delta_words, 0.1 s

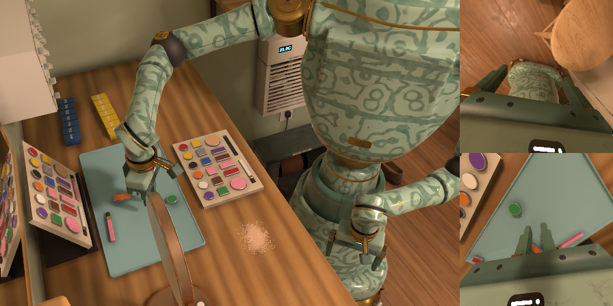R -186 793 652, 1 100 1, -19 1 -98, 19. L 332 984 604, 0 100 0, -93 0 36, 110. Base. Camera 1651, 1 70 71, 100 -1 0

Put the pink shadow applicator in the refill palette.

R left 41 down 3 near 23 cw 17 L right 0 B500500500
